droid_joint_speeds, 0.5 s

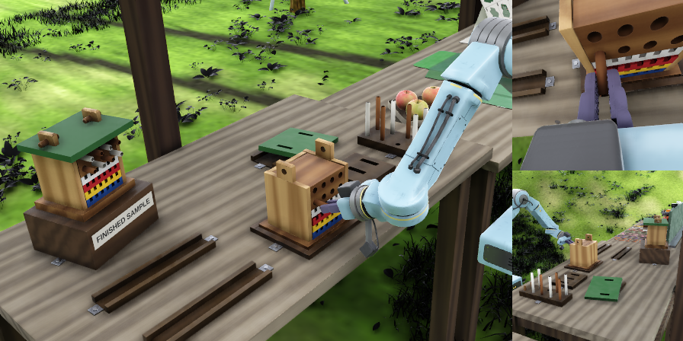R joints -71 41 5 99 -106 75 114, 373 513 109, 90 0 -44, 0 -100 0, 11. Torso joints 473. Base. Camera -295 1334 771, 64 -60 -47, -71 -70 -8

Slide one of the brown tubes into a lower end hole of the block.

[0.05, 0.02, -0.01, -0.03, -0.01, -0.05, -0.01, 0.89, 0.000, 0.000, 0.000, 0.000]
